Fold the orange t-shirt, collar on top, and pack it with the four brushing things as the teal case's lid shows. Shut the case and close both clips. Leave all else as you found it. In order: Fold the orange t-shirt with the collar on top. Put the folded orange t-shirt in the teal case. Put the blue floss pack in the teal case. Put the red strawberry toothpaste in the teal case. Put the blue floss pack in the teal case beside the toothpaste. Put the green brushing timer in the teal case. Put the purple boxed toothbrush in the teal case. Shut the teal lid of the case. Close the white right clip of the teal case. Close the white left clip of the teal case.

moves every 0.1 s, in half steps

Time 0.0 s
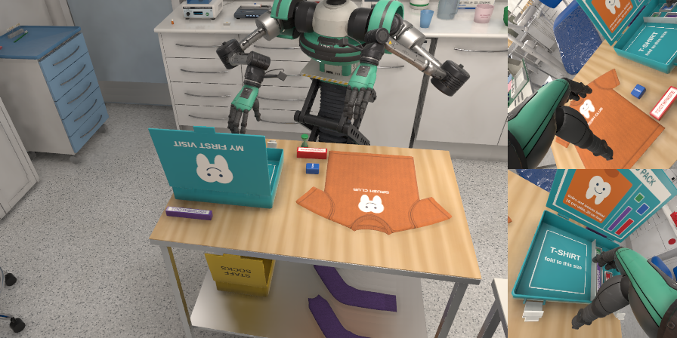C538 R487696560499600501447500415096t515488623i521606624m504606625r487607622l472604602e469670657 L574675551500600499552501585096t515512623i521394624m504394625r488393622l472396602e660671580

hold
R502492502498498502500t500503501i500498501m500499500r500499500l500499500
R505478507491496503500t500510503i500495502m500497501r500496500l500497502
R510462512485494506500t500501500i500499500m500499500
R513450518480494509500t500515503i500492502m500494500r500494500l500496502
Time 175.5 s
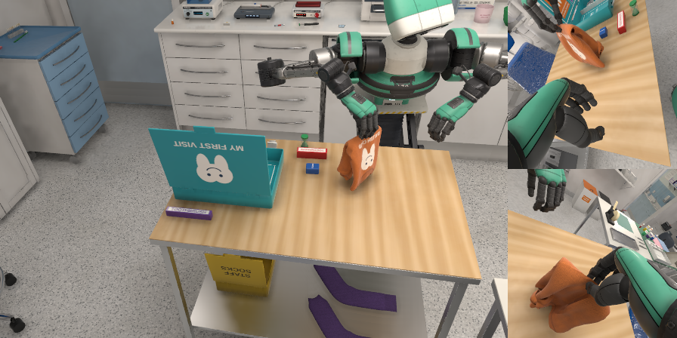C538 R578685526506600494577491437000t515545622i519560626m503558625r487552622l472555610e509669605 L646700542500600500595500532037t514479624i521427625m504427625r487426622l472424609e746664579

R504460476497532495500l500499500
R506466475494530497500
R506470475492530497500
R508472475492530497500
R506472475492530497500
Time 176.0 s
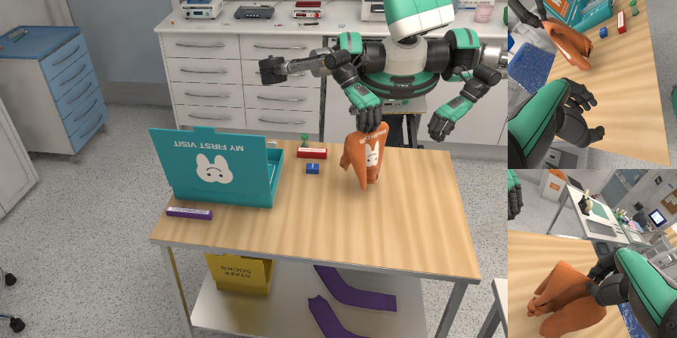C538 R579677519507599488558486420000t515545621i519560626m503559625r487552622l472554610e510665602 L646700542500600500595500532037t514479624i521427625m504427625r487426622l472424609e746664579

R508472473492530497500
R508474473492530497500
R510478473492530497500
R510478471490532497500
R510480471490532497500
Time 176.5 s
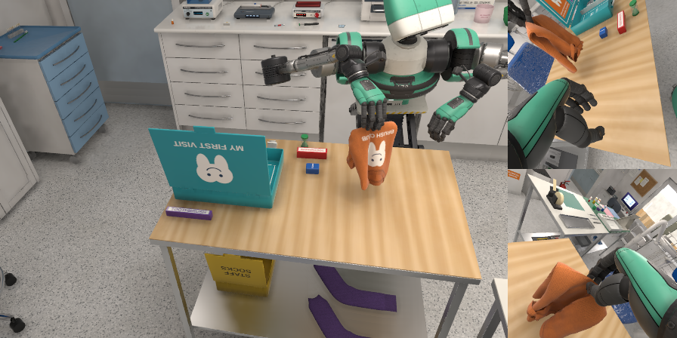C538 R581671512506598480534479408000t514545621i519560626m503559625r487552622l472554610e513663597 L646700542500600500595500532037t514479624i521427625m504427625r487426622l472424609e746664579

R510482471492530497500
R513484470492530499500
R513486470492530499500
R513492470492530499500
R512494474492526497500m501491497e522486473
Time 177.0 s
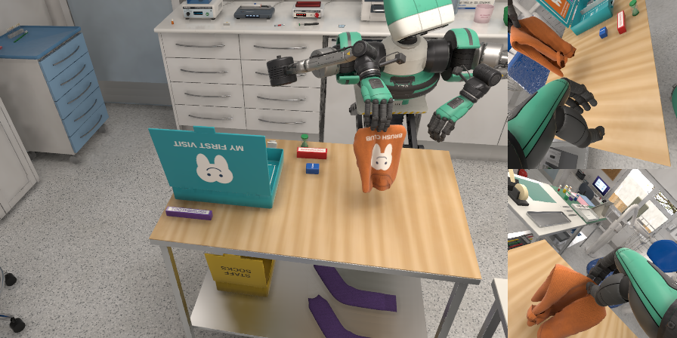C538 R584667504502596472509472404000t514545622i519560626m503558625r487552622l472554610e518661589 L646700542500600500595500532037t514479624i521427625m504427625r487426622l472424609e746664579

R512496477494522497500
R507496483494516499500
Rr500499500
hold
hold
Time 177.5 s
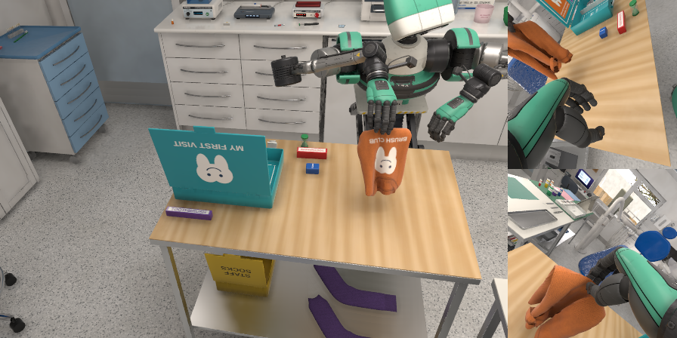C538 R585666500499595469498469405000t514545622i519560626m504558626r487552622l472554610e521659586 L646700542500600500595500532037t514479624i521427625m504427625r487426622l472424609e746664579

hold
R502498500
hold
hold
B500498499
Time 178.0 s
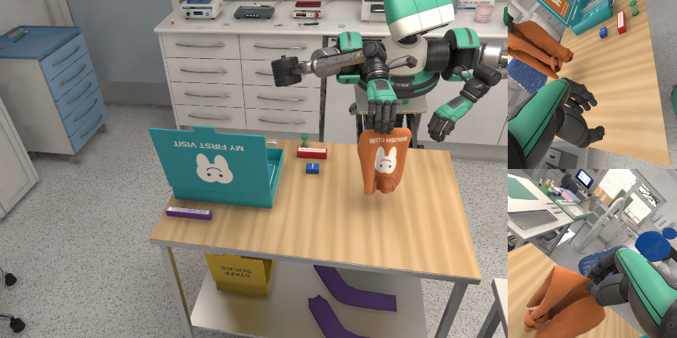C538 R585666500499595469498469405000t514545622i519560626m504558626r487551622l472554610e521659585 L646700542500600500595500532037t514479624i521427625m504427625r487426622l472424609e746664579

B499491498
B498482496
R493500503500502498500 B497472494
B497464492
B496455490
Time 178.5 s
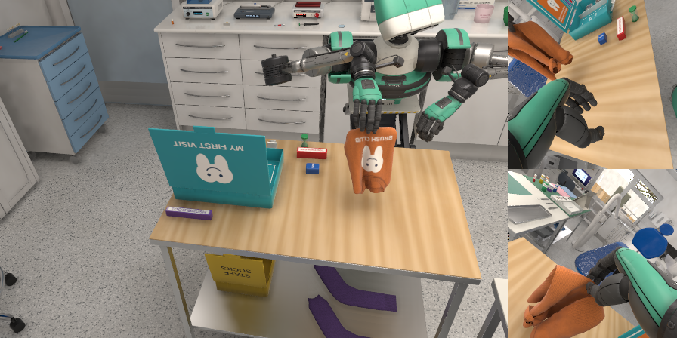C538 R573666503499595469496469405000t514545622i519560626m504558626r487551622l472554610e510659589 L635700544499600500595500530037t514479624i521427625m504427625r487426622l472424609e735664579

B495449488
B494443487
B494439486
B493435485
B493434485
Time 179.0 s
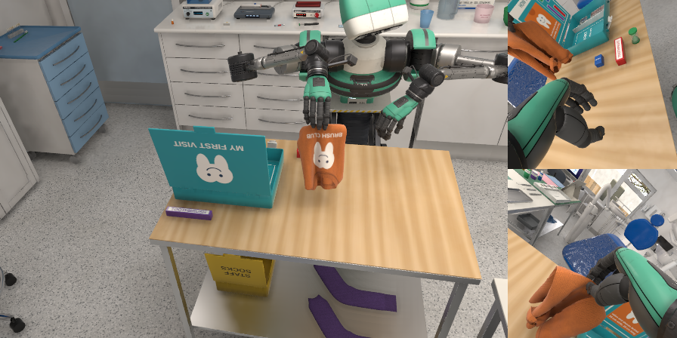C538 R538666511497595469491469405000t514545622i519560626m504558626r487551622l472554610e480659600 L602700549500600500597500526037t514479624i521427625m504427625r487426622l472424609e704664580

B493434485
B494436485
B494439486
B494443487
B494449488
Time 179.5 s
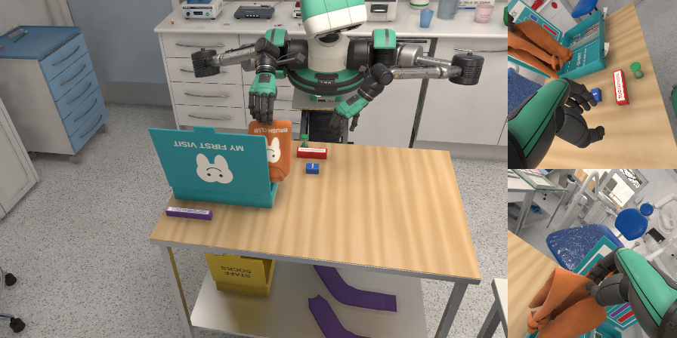C538 R500667521496595469487469406000t514545622i519560626m504558626r487551622l472554610e447659613 L566700556500600500598500521037t514479624i521427625m504427625r487426622l472424609e670664582

B495456490
B497464492
B498472494
B499482496
B499491498
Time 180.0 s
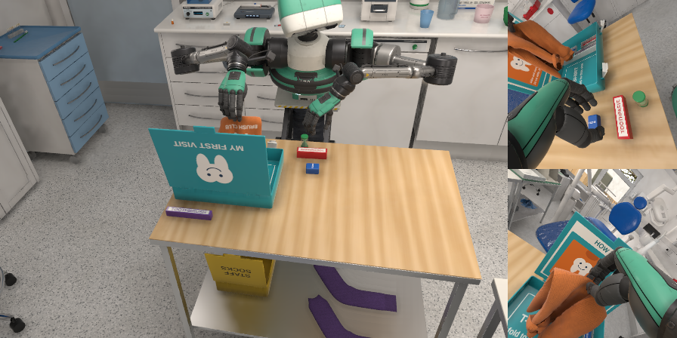C538 R480667528495595469484469406000t514545622i519560626m504558626r487551622l472554610e429659621 L546700561500600500598500518037t514479624i521427625m504427625r487426622l472424609e651664584

hold
hold
hold
hold
hold
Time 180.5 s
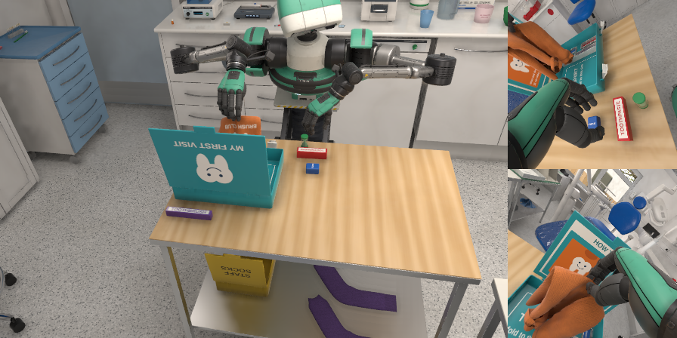C538 R480666528495595469484469406000t514545622i519560626m504558626r487551622l472554610e428659621 L546700561500600500598500518037t514479624i521427625m504427625r487426622l472424609e651664584

hold
hold
hold
hold
hold
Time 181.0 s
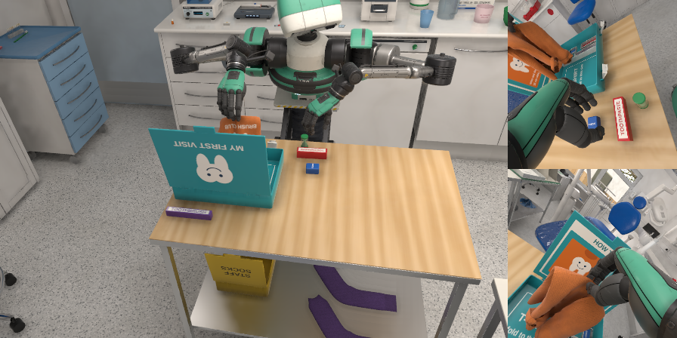C538 R480666528495595469484469406000t514545622i519560626m504558626r487551622l472554610e428659621 L546700561500600500598500518037t514479624i521427625m504427625r487426622l472424609e651664584

hold
hold
hold
hold
hold
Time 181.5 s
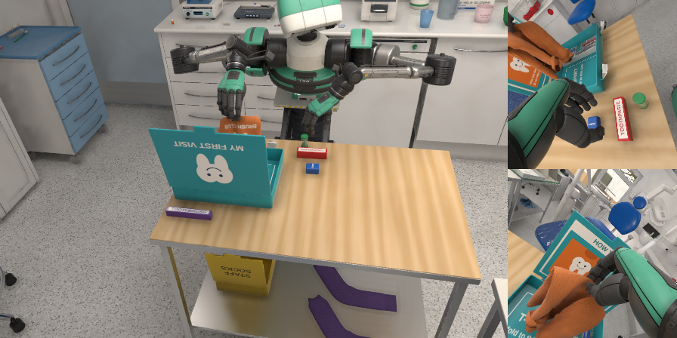C538 R480666528495595469484469406000t514545622i519560626m504558626r487551622l472554610e428659621 L546700561500600500598500518037t514479624i521427625m504427625r487426622l472424609e651664584

hold
hold
hold
hold
hold
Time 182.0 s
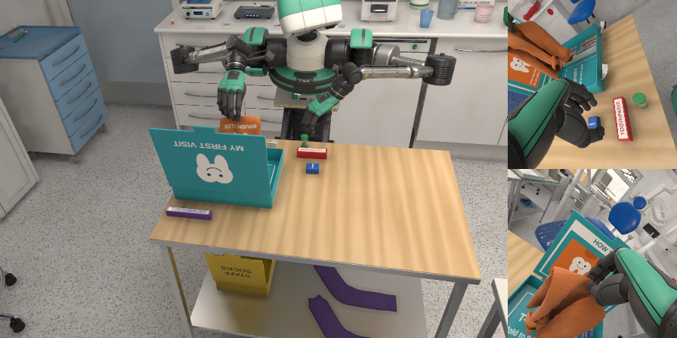C538 R480666528495595469484469406000t514545622i519560626m504558626r487551622l472554610e428659621 L546700561500600500598500518037t514479624i521427625m504427625r487426622l472424609e651664584

hold
hold
hold
hold
hold
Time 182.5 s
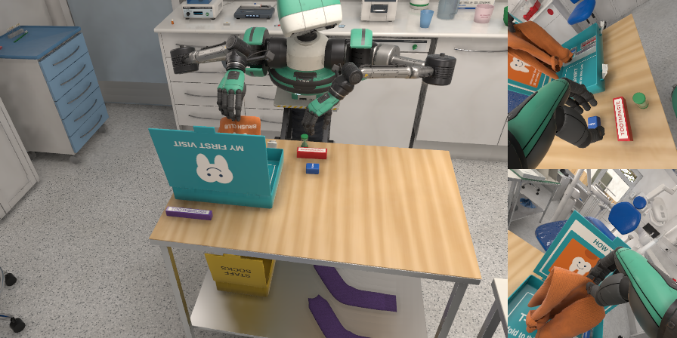C538 R480666528495595469484469406000t514545622i519560626m504558626r487551622l472554610e428659621 L546700561500600500598500518037t514479624i521427625m504427625r487426622l472424609e651664584

hold
hold
hold
hold
hold
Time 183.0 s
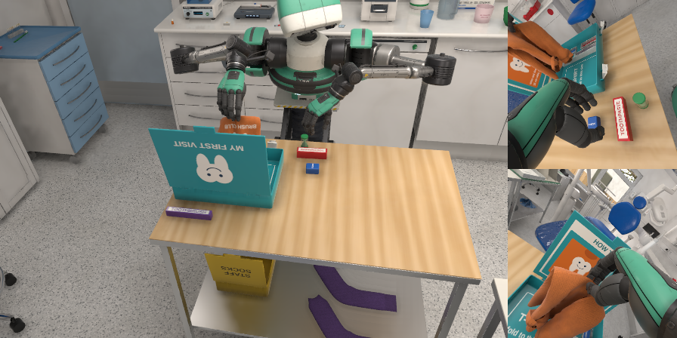C538 R480666528495595469484469406000t514545622i519560626m504558626r487551622l472554610e428659621 L546700561500600500598500518037t514479624i521427625m504427625r487426622l472424609e651664584

hold
hold
hold
hold
hold
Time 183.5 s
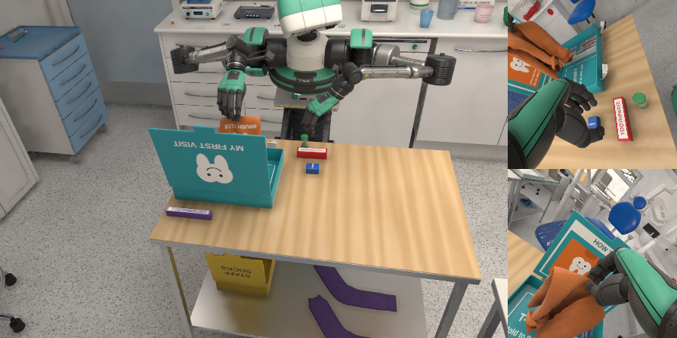C538 R480666528495595469484469406000t514545622i519560626m504558626r487551622l472554610e428659621 L546700561500600500598500518037t514479624i521427625m504427625r487426622l472424609e651664584

hold
hold
hold
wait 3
R499504494496500501500
R498510488492502501500
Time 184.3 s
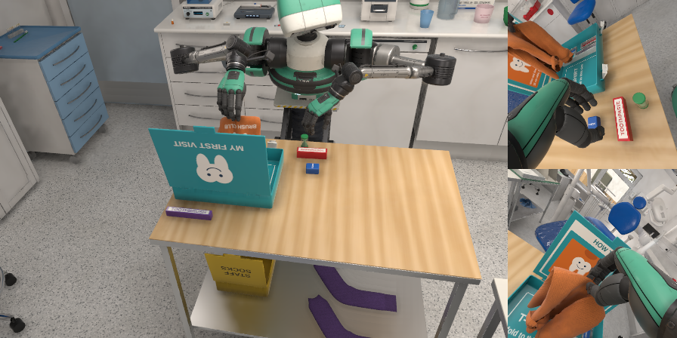C538 R480667528495595468484468407000t514545622i519560626m504558626r487551622l472554610e428659621 L546700561500600500598500518037t514479624i521427625m504427625r487426622l472424609e651664584

R497518479488502502500
R496522475483504504500
R494526471479504505500
R495530469477504505500
R493532469477502505500m501491496
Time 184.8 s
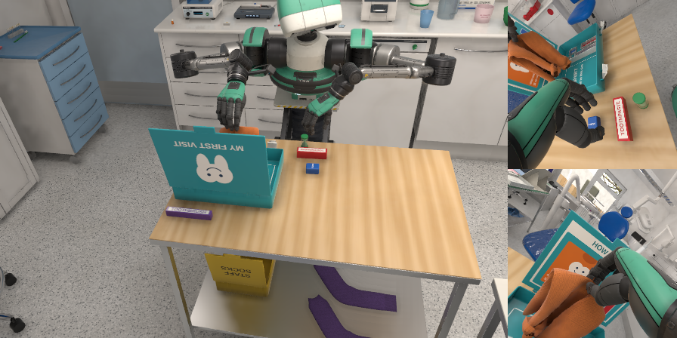C538 R479672520491589455483454413000t514545622i519560626m504558626r487551622l472554610e428664621 L546700561500600500598500518037t514479624i521427625m504427625r487426622l472424609e651664584

R493532467477502503500
R493534465479502503500
R493534465479500503500t504520490
R494536471479500505500
R493538477479500505500
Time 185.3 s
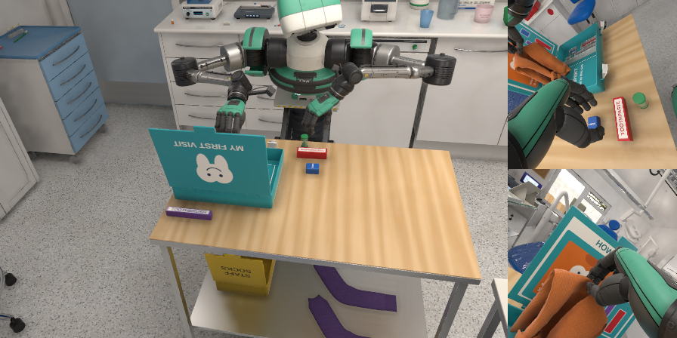C538 R477680511488579440484439422000t514545622i519560626m504558626r487551622l472554610e428670621 L546700561500600500598500518037t514479624i521427625m504427625r487426622l472424609e651664584

R498542488481500503500e499524504
R499544496486500502500e497522508
R503542509490500500500e497518510
R504538517
R506528529498500502500
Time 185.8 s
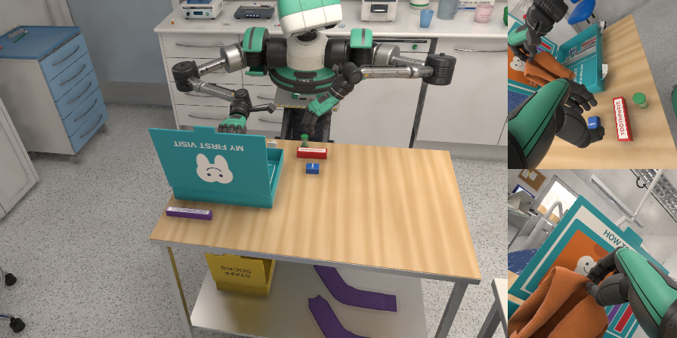C538 R477690510487572432486431429000t514545622i519560626m504558626r487551622l472554610e427676623 L546700561500600500598500518037t514479624i521427625m504427625r487426622l472424609e651664584

R506526539
R508524544502500500500
R508528542504500499500
R506526537506500499500
R509528536506500499500
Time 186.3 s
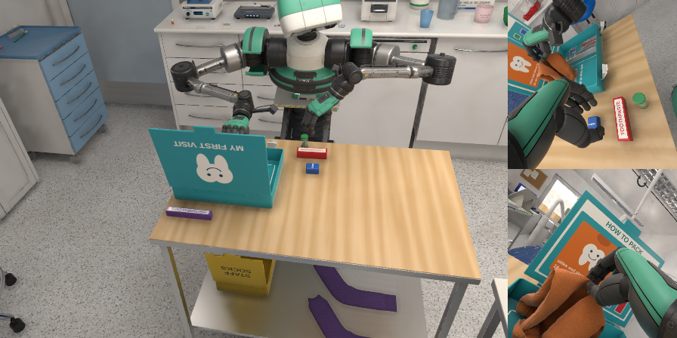C538 R479697521487573433486432428000t514545622i519560626m504558626r487551622l472554610e425678628 L546700561500600500598500518037t514479624i521427625m504427625r487426622l472424609e651664584

R507524535506500499500
R507522533506500499500
R504518527506500499500
R503514519
hold
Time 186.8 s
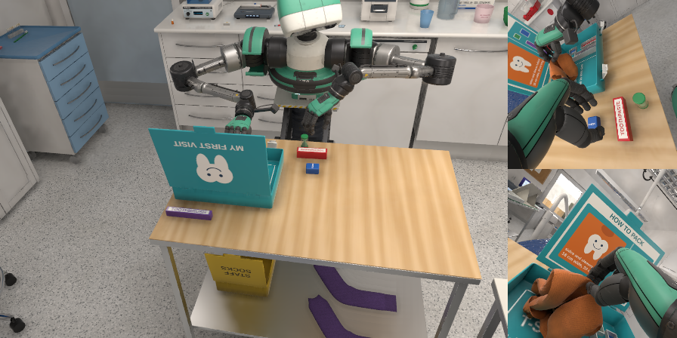C538 R480702528487576437485435425000t514545622i519560626m504558626r487551622l472554610e423679632 L546700561500600500598500518037t514479624i521427625m504427625r487426622l472424609e651664584

R501502504
hold
hold
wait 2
R501502506504500501500
R504506513506500499500
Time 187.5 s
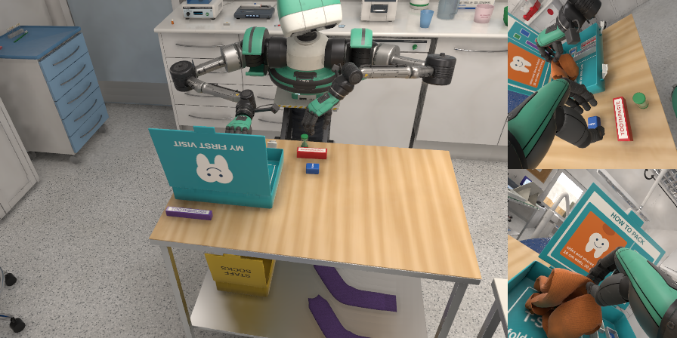C538 R481703529487577438485437424000t514545622i519560626m504558626r487551622l472554610e423679632 L546700561500600500598500518037t514479624i521427625m504427625r487426622l472424609e651664584

R505510521509500497500e497490504
R506514527510500498500
R506516529512500498500
R507518531514500498500
R505520531514500498500
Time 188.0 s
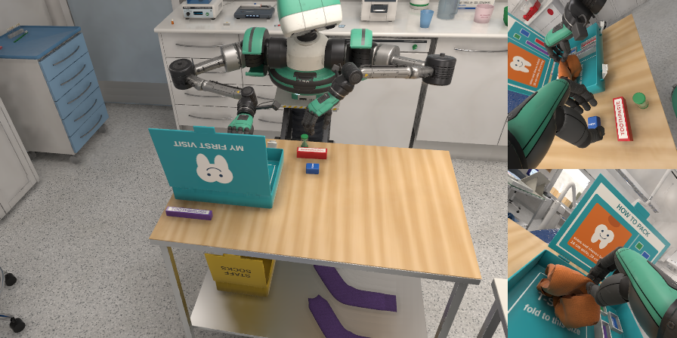C538 R482708536489583446484445418000t514545622i519560626m504558626r487551622l472554610e422678634 L546700561500600500598500518037t514479624i521427625m504427625r487426622l472424609e651664584

R505522531517500496500
R506524529517500496500
R506524527517500496500
R506526527517500496500i501482493
R504526525519500497500
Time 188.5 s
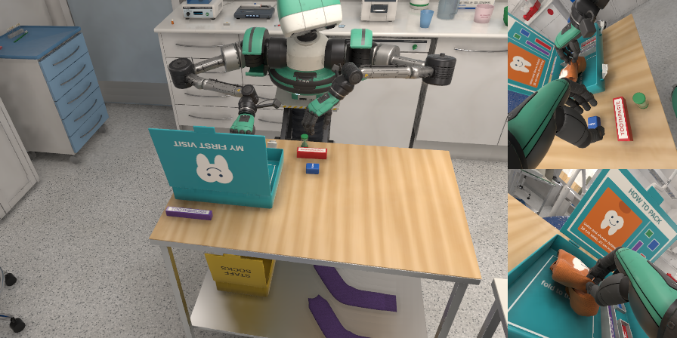C538 R484714544492590458482457411000t515545622i521559626m504558626r487551622l472554610e422678636 L546700561500600500598500518037t514479624i521427625m504427625r487426622l472424609e651664584

R504528525521500497500i500482493
R505528523521500497500
R505528521519500497500l500499500
R505528519517500496500
R504522515515500496500
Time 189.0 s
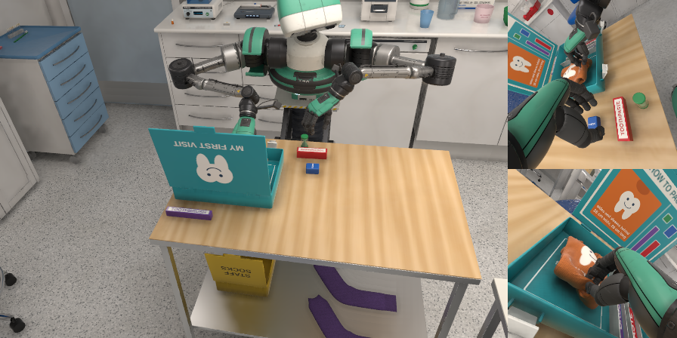C538 R485721550494596473481472406000t516545622i522559626m504557626r487551622l472553610e422679636 L546700561500600500598500518037t514479624i521427625m504427625r487426622l472424609e651664584

R502516510510500498500
R501508506
R500504502502500500500
R500500500
hold
hold
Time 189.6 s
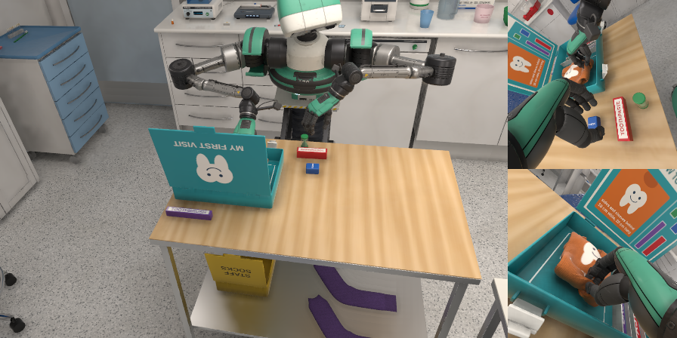C538 R485723551495597476481476405000t516545622i522559626m504557626r487551622l472553610e422679635 L546700561500600500598500518037t514479624i521427625m504427625r487426622l472424609e651664584

hold
R500502502504500499500t502518492i498484494m500493496l500501500
R500504502509500497500t501506498i498491497m500497498r500504500l500504500
R500506502510500498500t500494502i499497499m500500499r500507500l500505500
R502504500508500499500t500491502i499500499m500502500r500507500l499507500
R502502500508500499500t500488502i500502499m500504500r500506500l500506500
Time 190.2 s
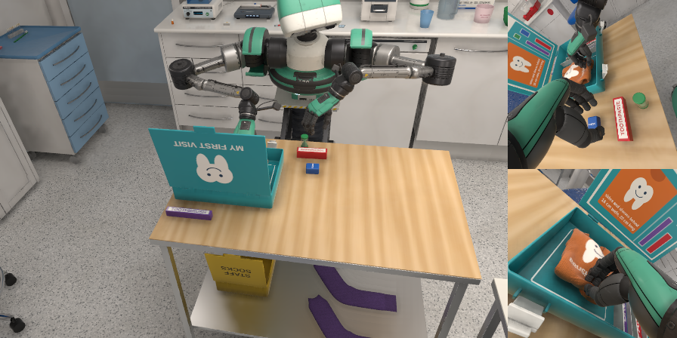C538 R485724551496598482481482404003t515540624i521557625m504557625r487557622l472558609e422679634 L546700561500600500598500518037t514479624i521427625m504427625r487426622l472424609e651664584

R500500500510500498500i500503500m500503500r500503500e501490492
R498500502510500498500t500493500i500505500m500505500r500505500l501506500
R500500502510500498500t500498500i500503501m500503501r500503500l501504500
R502498502510500498500t500495500i500506501m500507501r500507500l500507500
R500496500510500498500t500498500i500503500m500503500r500503500l500503500
